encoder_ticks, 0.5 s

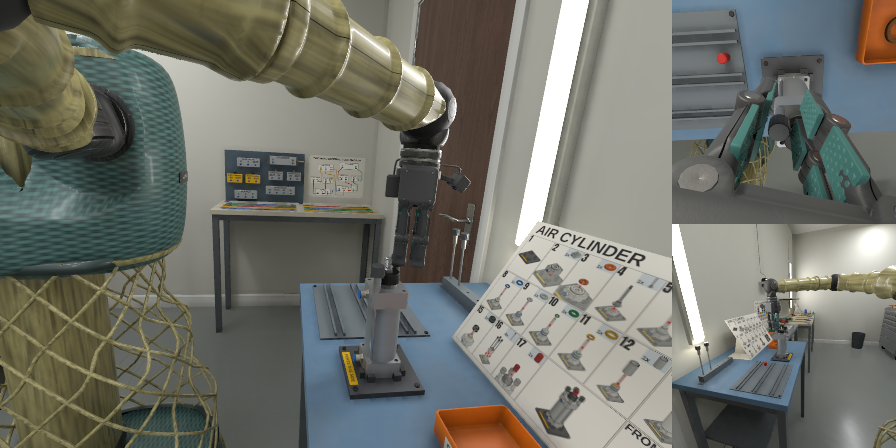R joints 109 66 71 110 97 86 63, 678 -387 218, -1 0 -100, -35 -94 0, 26. Torso joints 711. Base. Camera 471 -862 376, 16 96 -22, 99 -15 6
3293,2801,2854,3304,3150,3032,2764,26,711,0,0,2048

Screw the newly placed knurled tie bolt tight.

3276,2793,2876,3319,3144,3034,2094,26,712,0,0,2048
